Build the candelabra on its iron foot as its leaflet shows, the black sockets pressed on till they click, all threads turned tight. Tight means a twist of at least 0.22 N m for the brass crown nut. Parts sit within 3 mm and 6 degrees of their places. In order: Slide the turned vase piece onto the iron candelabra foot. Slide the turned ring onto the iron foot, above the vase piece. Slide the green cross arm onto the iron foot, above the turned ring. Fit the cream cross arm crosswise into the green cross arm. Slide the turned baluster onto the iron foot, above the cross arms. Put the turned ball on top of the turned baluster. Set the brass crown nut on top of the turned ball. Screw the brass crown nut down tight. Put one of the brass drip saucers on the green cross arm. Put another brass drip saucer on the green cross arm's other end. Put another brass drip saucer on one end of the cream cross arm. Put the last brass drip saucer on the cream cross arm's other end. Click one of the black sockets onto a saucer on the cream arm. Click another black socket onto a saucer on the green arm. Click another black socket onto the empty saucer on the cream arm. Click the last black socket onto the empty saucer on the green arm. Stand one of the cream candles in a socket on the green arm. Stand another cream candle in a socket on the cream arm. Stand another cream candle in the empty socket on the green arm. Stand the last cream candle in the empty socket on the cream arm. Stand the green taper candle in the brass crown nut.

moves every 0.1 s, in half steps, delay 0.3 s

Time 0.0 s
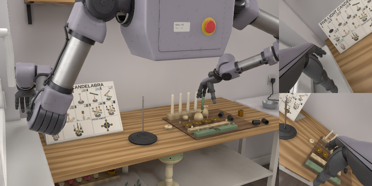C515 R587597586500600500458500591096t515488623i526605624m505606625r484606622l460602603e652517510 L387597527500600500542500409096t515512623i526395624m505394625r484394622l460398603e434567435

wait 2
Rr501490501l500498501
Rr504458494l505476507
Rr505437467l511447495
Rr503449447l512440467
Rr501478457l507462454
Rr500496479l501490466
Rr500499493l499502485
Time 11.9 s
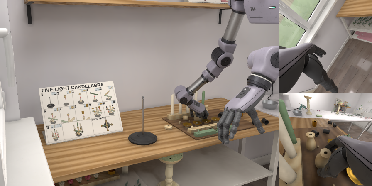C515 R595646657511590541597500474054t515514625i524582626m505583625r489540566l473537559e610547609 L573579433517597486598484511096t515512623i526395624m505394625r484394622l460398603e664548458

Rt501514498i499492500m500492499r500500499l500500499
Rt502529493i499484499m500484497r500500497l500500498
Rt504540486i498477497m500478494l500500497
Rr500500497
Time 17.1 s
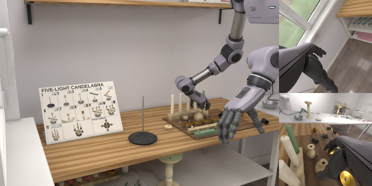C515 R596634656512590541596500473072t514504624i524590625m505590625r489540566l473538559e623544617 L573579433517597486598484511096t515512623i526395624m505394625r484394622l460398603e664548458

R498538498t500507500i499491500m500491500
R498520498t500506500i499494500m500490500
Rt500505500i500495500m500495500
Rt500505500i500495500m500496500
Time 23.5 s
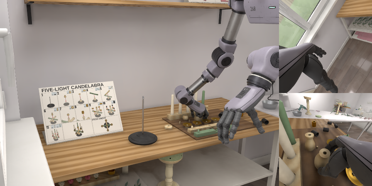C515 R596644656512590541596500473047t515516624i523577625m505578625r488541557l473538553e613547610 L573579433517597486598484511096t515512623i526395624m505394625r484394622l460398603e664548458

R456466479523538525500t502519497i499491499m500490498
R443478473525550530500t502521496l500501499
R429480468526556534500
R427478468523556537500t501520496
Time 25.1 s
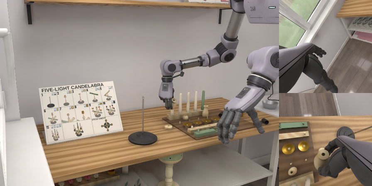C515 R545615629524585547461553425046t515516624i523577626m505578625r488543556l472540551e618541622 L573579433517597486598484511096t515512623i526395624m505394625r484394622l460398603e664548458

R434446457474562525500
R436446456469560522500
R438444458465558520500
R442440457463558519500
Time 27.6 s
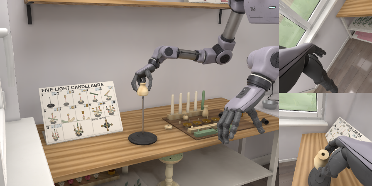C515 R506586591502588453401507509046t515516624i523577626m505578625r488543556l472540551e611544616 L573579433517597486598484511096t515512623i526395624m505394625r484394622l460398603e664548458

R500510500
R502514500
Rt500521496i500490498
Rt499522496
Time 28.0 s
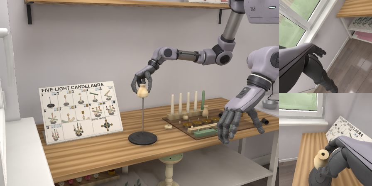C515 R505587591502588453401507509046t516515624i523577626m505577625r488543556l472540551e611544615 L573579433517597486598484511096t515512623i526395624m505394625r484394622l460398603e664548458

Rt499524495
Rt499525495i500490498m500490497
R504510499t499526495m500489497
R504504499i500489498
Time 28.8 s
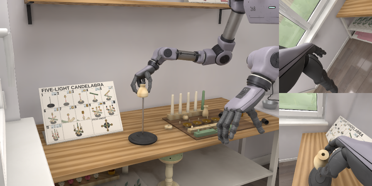C515 R506587591502588453401507509046t514515624i523576625m505577625r488543556l472540551e611544616 L573579433517597486598484511096t515512623i526395624m505394625r484394622l460398603e664548458

hold
Rt503522496i500491499m500489497
Rt503521497m500490498
Rt502520497i500492499
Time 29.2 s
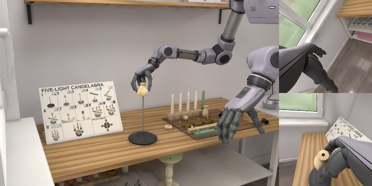C515 R506585591502589454401507509046t514515624i523576625m505577625r488543556l472540551e611544616 L573579433517597486598484511096t515512623i526395624m505394625r484394622l460398603e664548458

R500504500500500498500i500492499m500491498
R500506500499500496500t502519497i500492499
R500508498499500496500t502518497i500492499
R500506500i500492499
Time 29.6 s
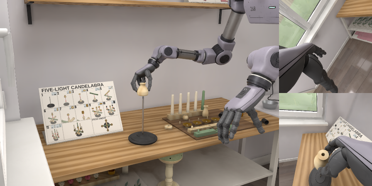C515 R506586591502589454401507509046t515516625i523577625m505577625r488543556l472540551e611544616 L573579433517597486598484511096t515512623i526395624m505394625r484394622l460398603e664548458

R500508500
R500510500
R500512500t501517497
R502514500t501518497i500492499
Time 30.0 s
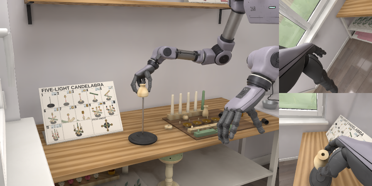C515 R506587591504588453401509509046t515515625i523577625m505577625r488543556l472540551e610544616 L573579433517597486598484511096t515512623i526395624m505394625r484394622l460398603e664548458

Rt500521497i500491499
Rt499525495i500490498m500490497
Rt499527494i500489498
Rt499526495i500490498
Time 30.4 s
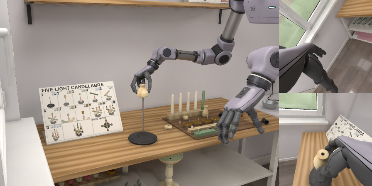C515 R505588591504588453401509509047t517514624i523576625m505576625r488543556l472540551e610544615 L573579433517597486598484511096t515512623i526395624m505394625r484394622l460398603e664548458

Ri500489498m500489497
R504504497i500489498
R504496497m500490498
R502490500i500490499
R500486500
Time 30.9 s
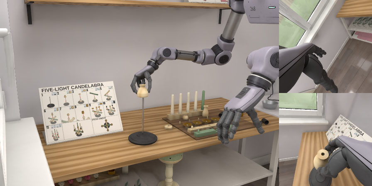C515 R505588591504588453401509509046t516515624i523576625m505576624r488543556l472540551e610544615 L573579433517597486598484511096t515512623i526395624m505394625r484394622l460398603e664548458

R500488500t502523496i500491499
Rt502521496i500491498m500489497
Rt502519496i500492498m500490497
Rt503518497i500492499
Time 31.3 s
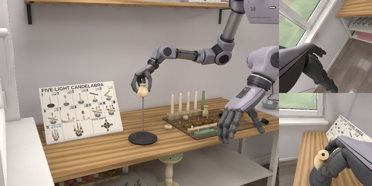C515 R506586591504588453401509509046t514516624i523576626m505578625r488543556l472540551e610544616 L573579433517597486598484511096t515512623i526395624m505394625r484394622l460398603e664548458

Ri500492499m500491498
R500504502498500500500t503520497i500491499m500490498
R501506504t502521496
R502506502m500489497
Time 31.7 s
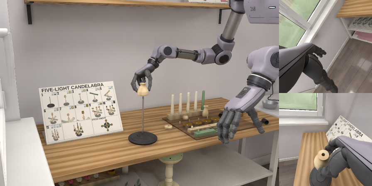C515 R506585591504588453401509509046t514516624i523577625m505578625r488543556l472540551e610544616 L573579433517597486598484511096t515512623i526395624m505394625r484394622l460398603e664548458

R502506500t501520496
R500510500
R500512500
R500510500
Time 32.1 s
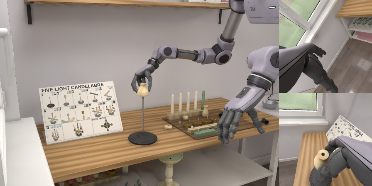C515 R506586591504588452401509509046t515516624i523577625m505578625r488543556l472540551e610544617 L573579433517597486598484511096t515512623i526395624m505394625r484394622l460398603e664548458

R500510500500500502500
hold
hold
hold
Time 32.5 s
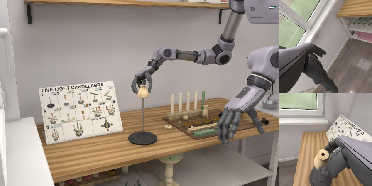C515 R506589591504588453401509509046t514516624i523577625m505578625r488543556l472540551e611544616 L573579433517597486598484511096t515512623i526395624m505394625r484394622l460398603e664548458

R500530500
R500560500
R500584498
R498590500
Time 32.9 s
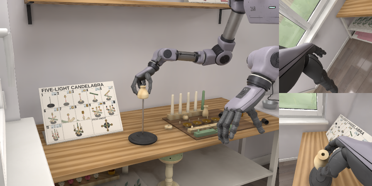C515 R506589591503588453401508509046t514516624i523577625m505578625r488543556l472540551e611545615 L573579433517597486598484511096t515512623i526395624m505394625r484394622l460398603e664548458

R500596500t503521496
R500598500
R500596500
R500594500
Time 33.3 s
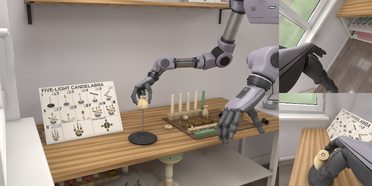C515 R506608591503588452401509509046t514515624i523576625m505577625r488543556l472540551e608547607 L573579433517597486598484511096t515512623i526395624m505394625r484394622l460398603e664548458

R500590498
R498580498
R500560500
R500538500
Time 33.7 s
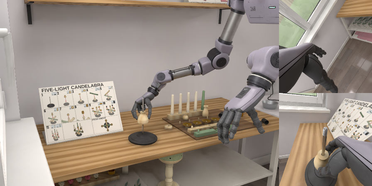C515 R506628591503588452401508509046t515515624i523576625m505577625r488543556l472540551e599547601 L573579433517597486598484511096t515512623i526395624m505394625r484394622l460398603e664548458

R500518500
hold
hold
Rt502516498i500493499m500493498
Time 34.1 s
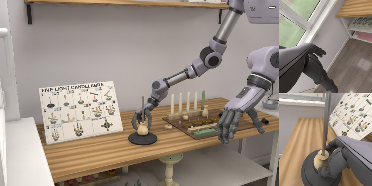C515 R506639591503588452401508509046t515515624i523576625m505577625r488543556l472540551e591546598 L573579433517597486598484511096t515512623i526395624m505394625r484394622l460398603e664548458

Rt501505500i500498500m500497500
Rt500499500i500501500m500501500
R500502498
Ri500501500m500501500
Rt500499500i500501500m500501500
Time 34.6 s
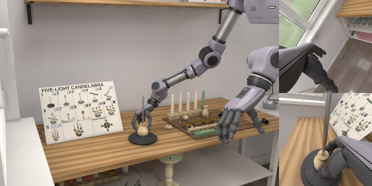C515 R506640591503588453401508509048t515514625i523577625m505577625r488543556l472540551e591546598 L573579433517597486598484511096t515512623i526395624m505394625r484394622l460398603e664548458

R500500500t500498500i500503500m500503500
Rt500494500i501507500m500507500r500499503l500499502
Rm500506500r500497506l501498505
Rt500497500r500497507l501498506
R500496502m500501500r500498506l500499505
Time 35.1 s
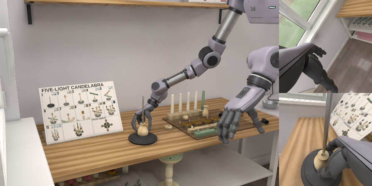C515 R506640591503588453401508509054t515511624i523580625m505581625r488543556l472540551e590546598 L573579433517597486598484511096t515512623i526395624m505394625r484394622l460398603e664548458

R500474510t500501500r500500504l500500504
R501454520r500500503
R510460535503498504500
R523482549505494507500
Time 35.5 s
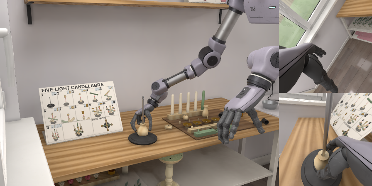C515 R506639591503588453401508509063t515507624i524585625m505585625r489540564l473538557e593546599 L573579433517597486598484511096t515512623i526395624m505394625r484394622l460398603e664548458

R550506564510488508500
R576522576514480508500
R597528581517474507500
R603526582517472507500
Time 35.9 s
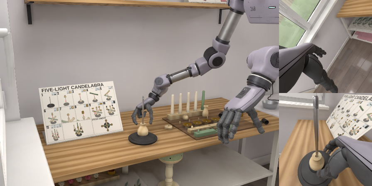C515 R509633600501590456400505506062t515508624i524585625m505585625r489540566l473538559e602546607 L573579433517597486598484511096t515512623i526395624m505394625r484394622l460398603e664548458

R602520576517472505500
R595516567517474503500
R572512551515480504500
R551508538511486502500
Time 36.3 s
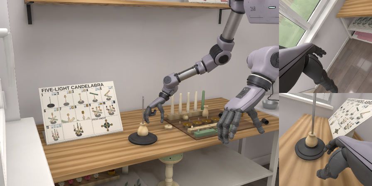C515 R530638617504595468401500488062t515508624i524585625m505585625r489540566l473538559e614542620 L573579433517597486598484511096t515512623i526395624m505394625r484394622l460398603e664548458

R526504520504492501500
hold
hold
hold
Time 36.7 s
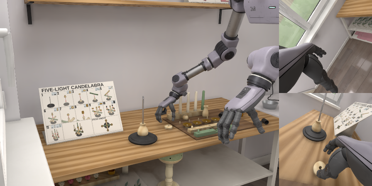C515 R544640627505597478403500475062t515508624i524585625m505585625r489540566l473538559e620539626 L573579433517597486598484511096t515512623i526395624m505394625r484394622l460398603e664548458

R502514500
R504530497
R504536497
R502534500t500501500i500498500m500498500
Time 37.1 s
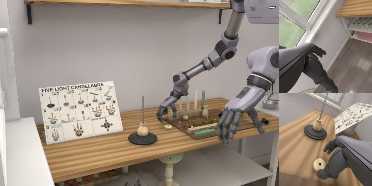C515 R544641628505597478403499474062t515508624i524585625m505585625r489540566l473538559e619539626 L573579433517597486598484511096t515512623i526395624m505394625r484394622l460398603e664548458

R500530502t500505500i499495500m500495500
R498524498t500508500i499491500m500492500
R500514498t500510500i500495500m500495500
Rt500504500i500495500m500495500
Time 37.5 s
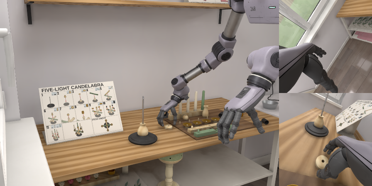C515 R545648628505597478403499474060t515509624i524584625m505584625r489540566l473538559e611541622 L573579433517597486598484511096t515512623i526395624m505394625r484394622l460398603e664548458

Rt500503500i500497500m500496501
Rt501506499i500496500m500497500
Rt502523495i499489498m500490498r500500498l500500498
Rt503537488i499481496m500483495r500500497
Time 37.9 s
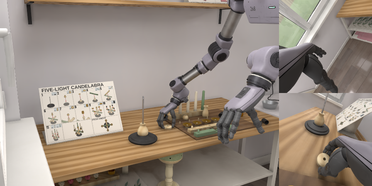C515 R544650627505597478403499474046t515517625i523577625m505579625r489540566l473538559e609541621 L573579433517597486598484511096t515512623i526395624m505394625r484394622l460398603e664548458

Rt504538486i498478494m500482494l500500497
Rt504539486i498475494m500479494r500500497
Rt505537487i498476494m500480494r500500497l500500498
Rt505535488i498477495m500482495l500500498
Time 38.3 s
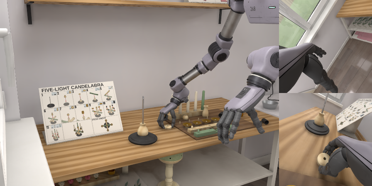C515 R544650627505597478403499474040t514521624i523576625m505576625r489540564l473538557e609541621 L573579433517597486598484511096t515512623i526395624m505394625r484394622l460398603e664548458

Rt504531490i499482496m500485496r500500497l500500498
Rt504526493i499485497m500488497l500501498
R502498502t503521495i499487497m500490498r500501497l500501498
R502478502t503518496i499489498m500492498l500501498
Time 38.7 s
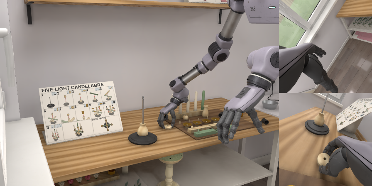C515 R544650627505597478403499474040t514520624i523575626m505575625r489540560l473538554e609541621 L573579433517597486598484511096t515512623i526395624m505394625r484394622l460398603e664548458

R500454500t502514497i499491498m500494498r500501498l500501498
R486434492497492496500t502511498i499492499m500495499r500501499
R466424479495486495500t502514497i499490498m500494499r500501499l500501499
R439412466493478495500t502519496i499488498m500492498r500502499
